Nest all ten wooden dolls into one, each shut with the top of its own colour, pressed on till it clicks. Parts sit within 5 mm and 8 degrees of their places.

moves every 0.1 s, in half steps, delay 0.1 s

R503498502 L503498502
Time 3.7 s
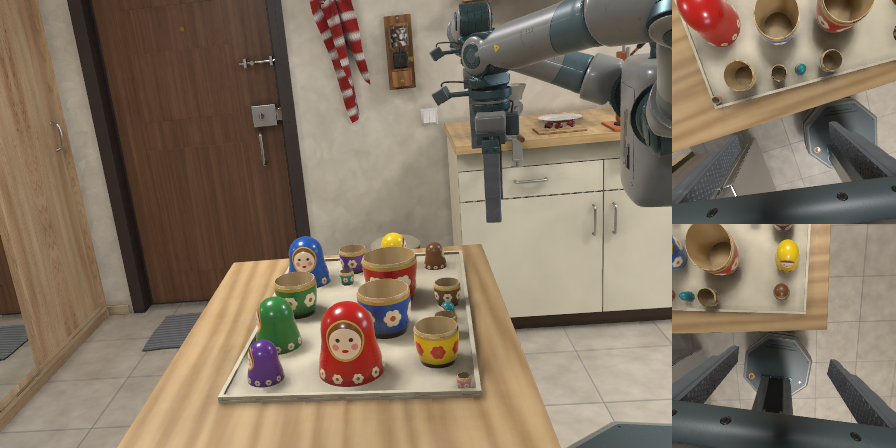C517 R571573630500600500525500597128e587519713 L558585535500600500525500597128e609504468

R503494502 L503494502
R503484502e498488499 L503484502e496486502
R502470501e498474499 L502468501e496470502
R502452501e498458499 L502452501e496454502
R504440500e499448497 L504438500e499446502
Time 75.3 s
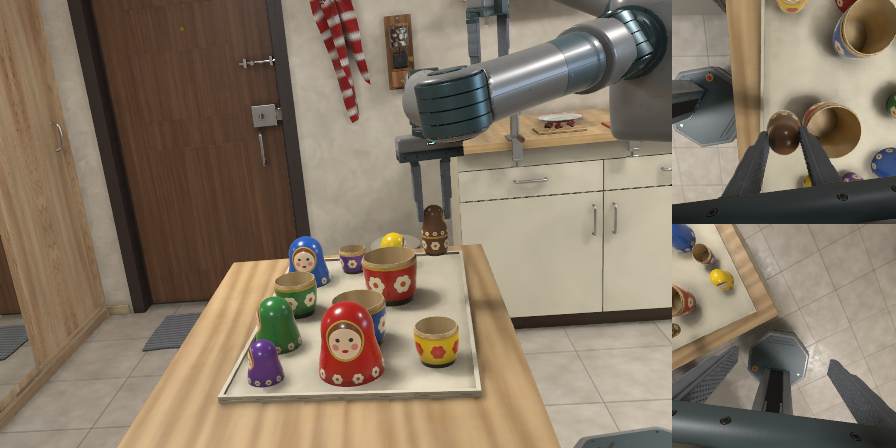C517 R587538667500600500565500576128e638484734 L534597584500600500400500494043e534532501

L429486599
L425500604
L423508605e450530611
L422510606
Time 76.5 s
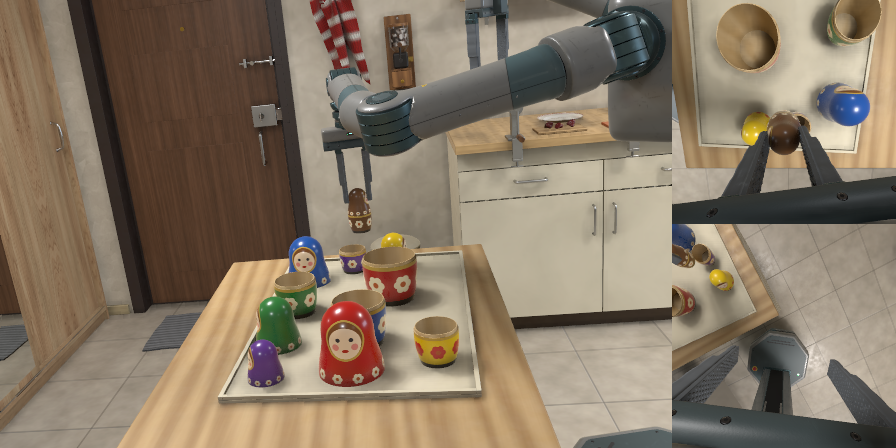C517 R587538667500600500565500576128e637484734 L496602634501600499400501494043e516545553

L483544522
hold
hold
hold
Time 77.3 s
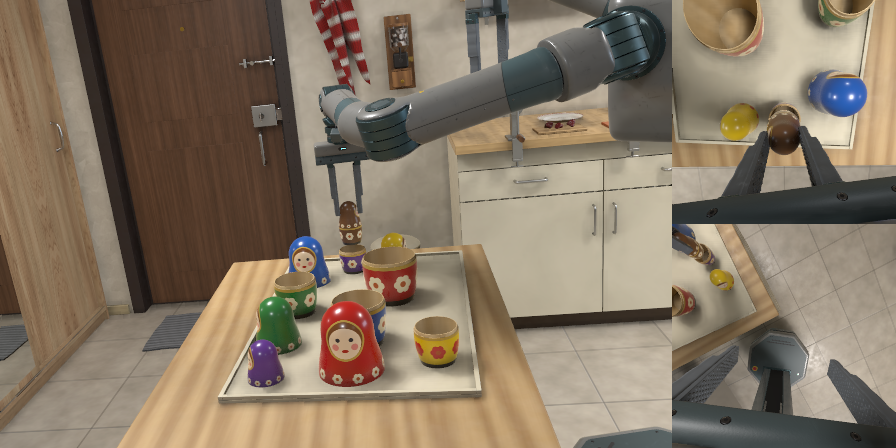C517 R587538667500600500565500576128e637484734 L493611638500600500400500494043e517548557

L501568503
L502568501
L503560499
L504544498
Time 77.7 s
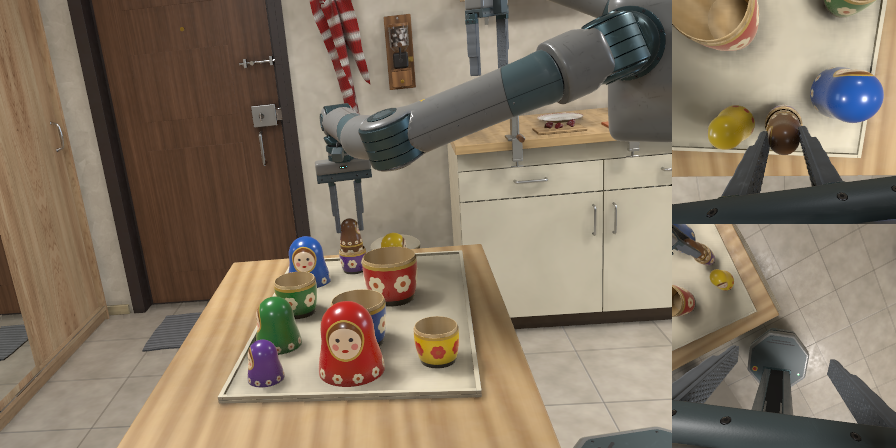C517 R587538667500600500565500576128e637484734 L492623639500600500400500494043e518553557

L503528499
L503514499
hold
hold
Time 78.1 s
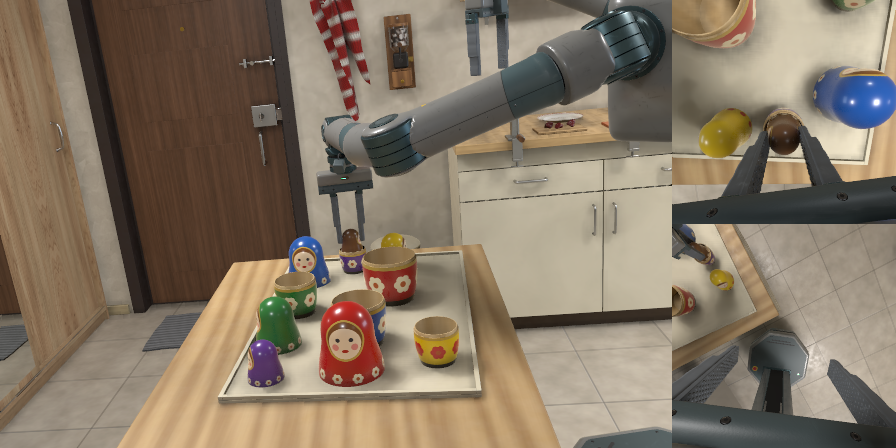C517 R587538667500600500565500576128e637484734 L492627638500600500400500494043e519555557

L504498500500500500525
hold
hold
L502498501
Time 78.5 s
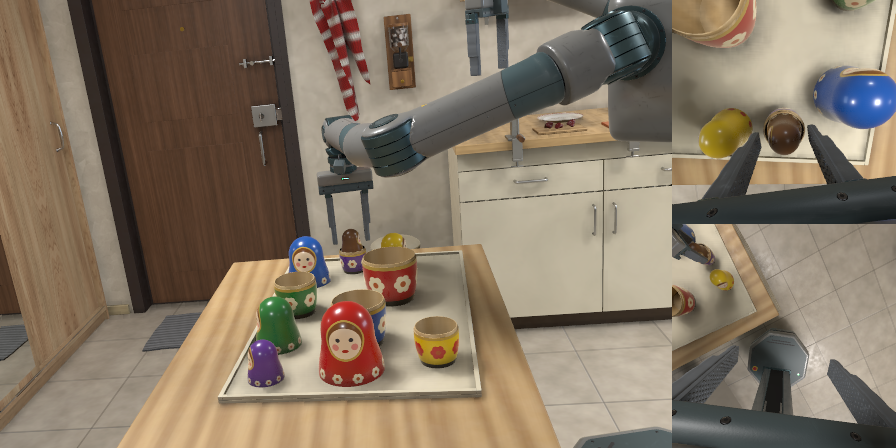C517 R587538667500600500565500576128e637484734 L492627638500600500400500494068e519555557

L502492501
L503468499
L502438497
L499408490
L495396478
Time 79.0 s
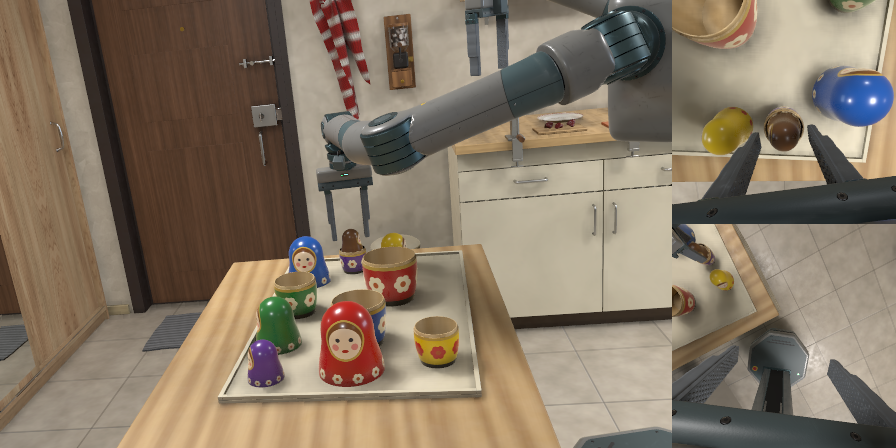C517 R587538667500600500565500576128e637484734 L492622638500600500400500494068e518552556

L486408455
L479432429
L469464401
L462484382
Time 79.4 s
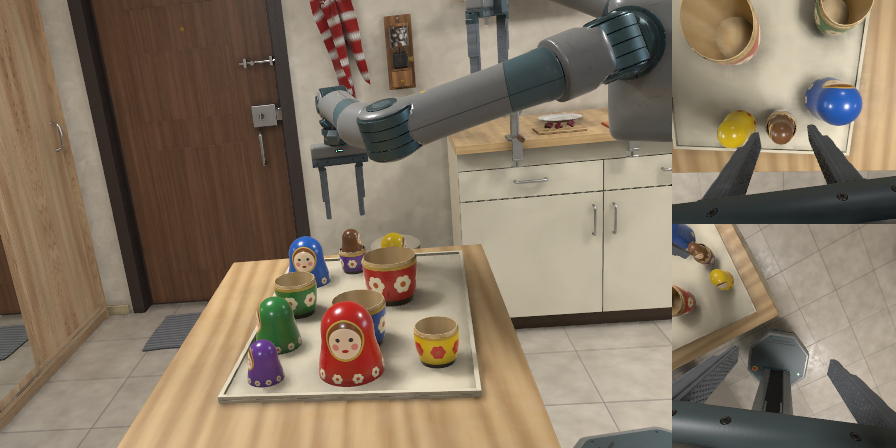C517 R587538667500600500565500576128e637484734 L489608630500600500400500495068e517546548

L457498372
L457504367
L457506367
L457506367
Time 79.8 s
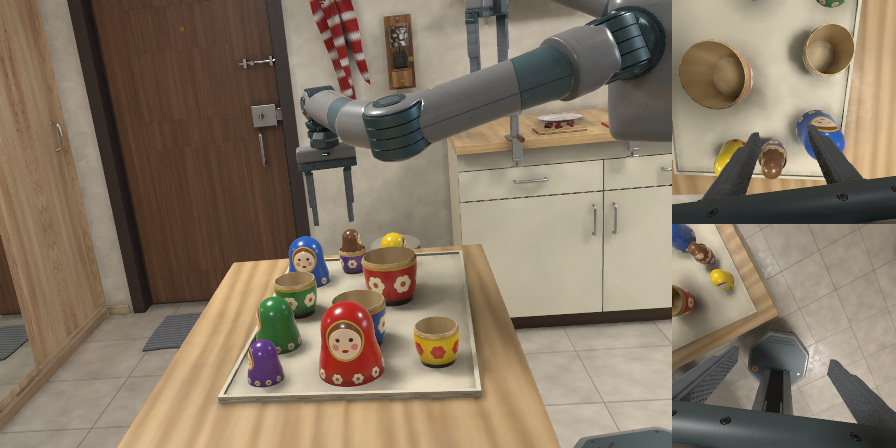C517 R587538667500600500565500576128e638484734 L482607609500600500400500495068e521543531

L457506367
L457506367
L456504366
L456506366
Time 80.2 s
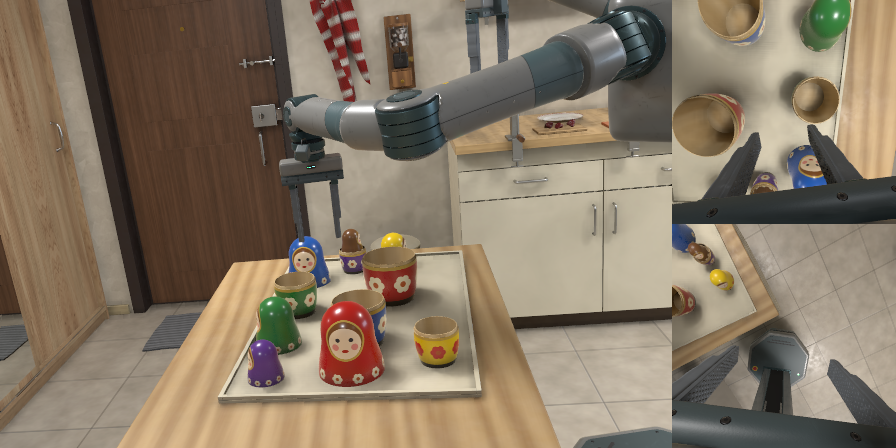C517 R587538667500600500565500576128e638484734 L474609587500600500400500495068e526540517

L456504369
L456506369
L457506367
L456506366
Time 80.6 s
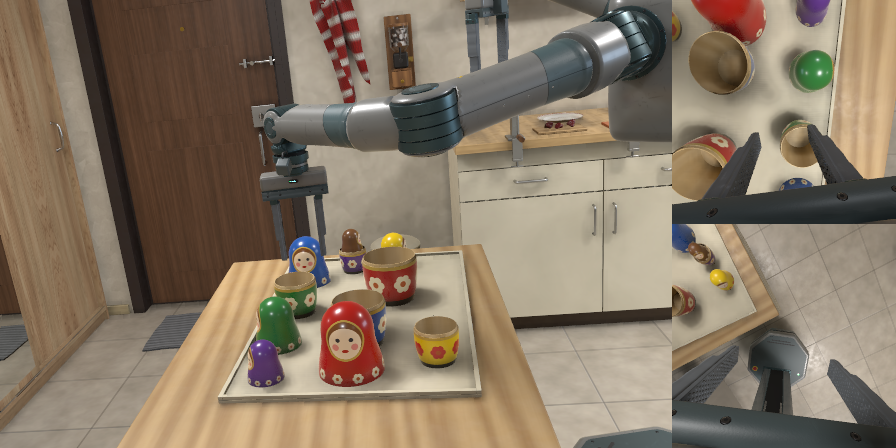C517 R587538667500600500565500576128e638484734 L466610565501600500400501495068e531537507

L457506367
L457504367
L457504367
L456508369
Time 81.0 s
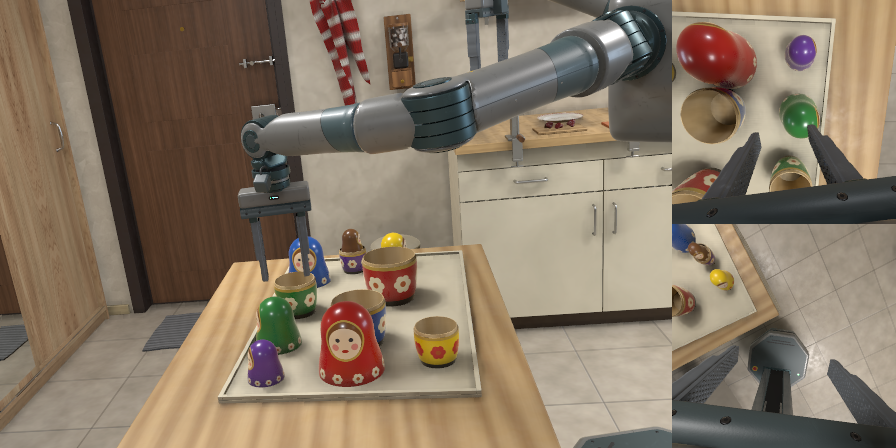C517 R587538667500600500565500576128e638484734 L459612543501600500400501495068e534535502

L459518376
L463532388
L473548413e489516521
L483556441
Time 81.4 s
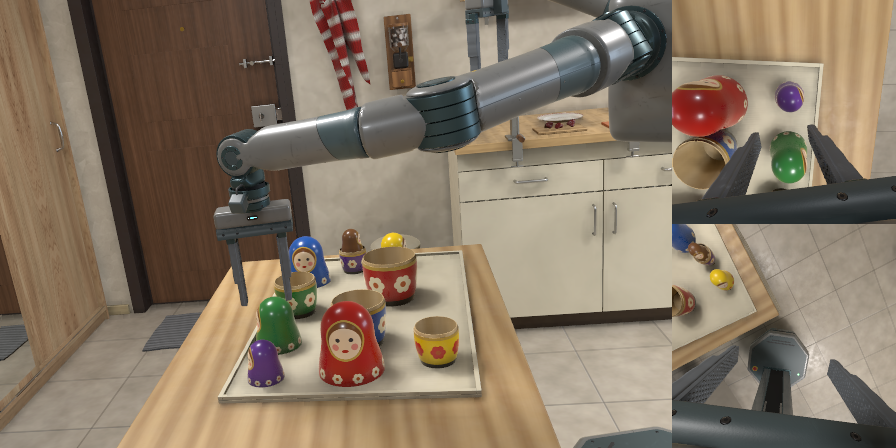C517 R587538667500600500565500576128e638484734 L451616523501600501400501494068e533536503

L492542471
hold
L502504497
hold
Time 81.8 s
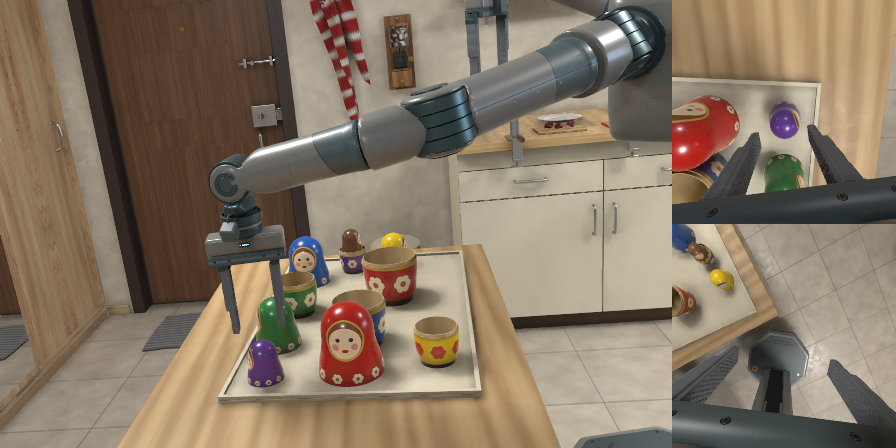C517 R587538667500600500565500576128e638484734 L449623517501600500400501495068e533538504

hold
hold
L504514498
L502532497
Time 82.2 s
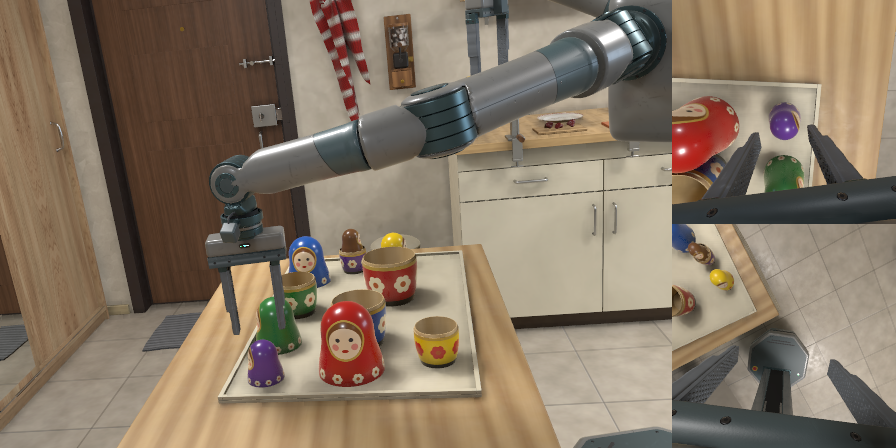C517 R587538667500600500565500576128e638484734 L449623517500600500400500494068e533538504

L502552497
L501560498
L503560499
L503550499
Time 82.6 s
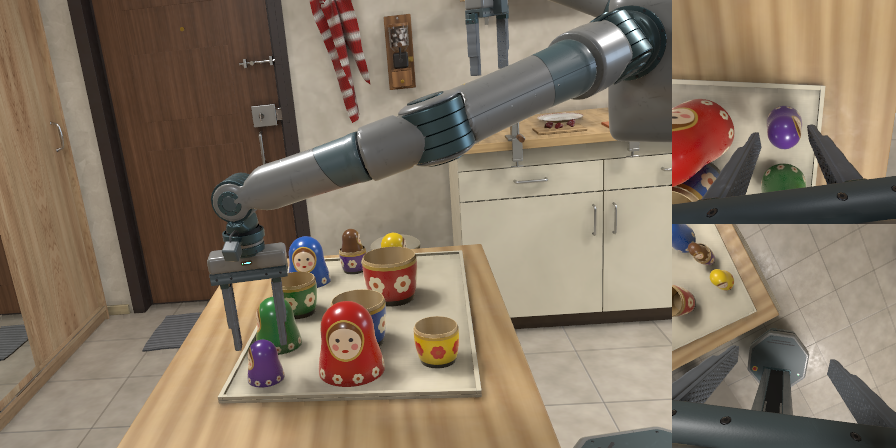C517 R587538667500600500565500576128e638484734 L449633517500600500400500494068e531542508

L504532500
hold
hold
hold
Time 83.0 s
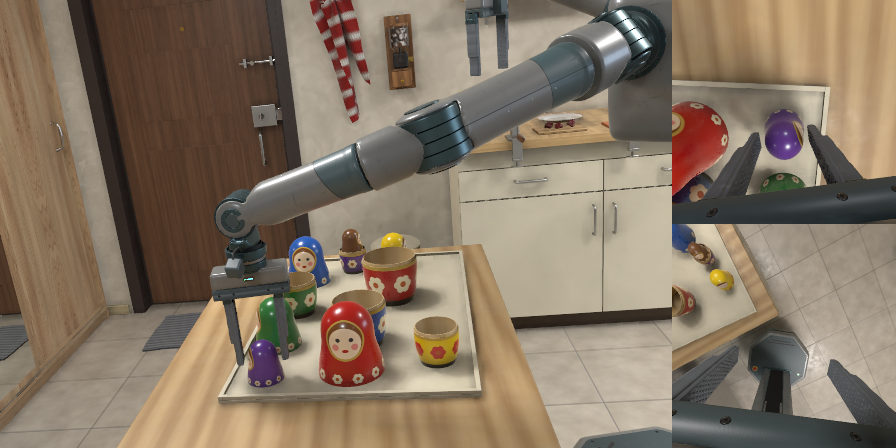C517 R587538667500600500565500576128e638484734 L449637517500600500400500494068e531544509

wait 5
L504494500
hold
hold
hold
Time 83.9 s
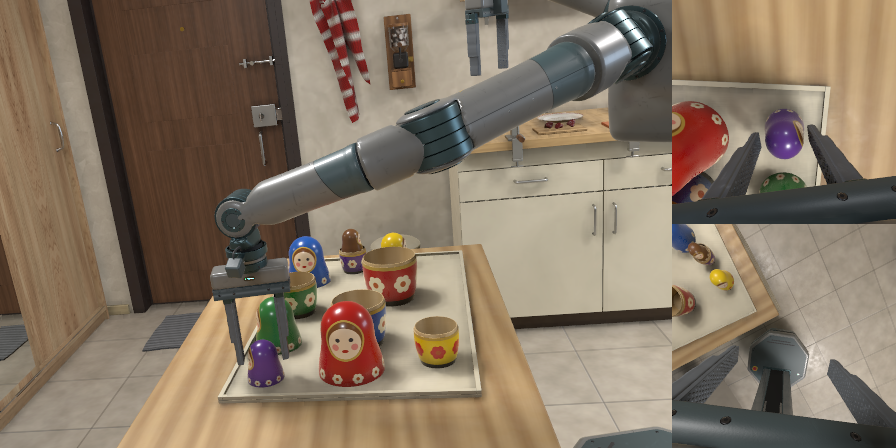C517 R587538667500600500565500576128e638484734 L449637517500600500400500494068e531544509

L504496500500500500460
L504498500500500500460
L503498502500500500460
L503498502500500500490
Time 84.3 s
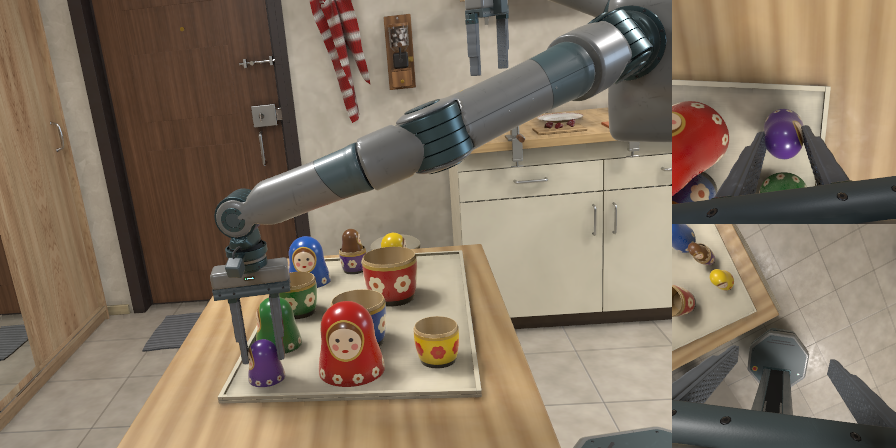C517 R587538667500600500565500576128e638484734 L449637517500600500400500494051e531544509

L503492502500500500490
L506470509500500500490
L511442519
L517408533
L520386546
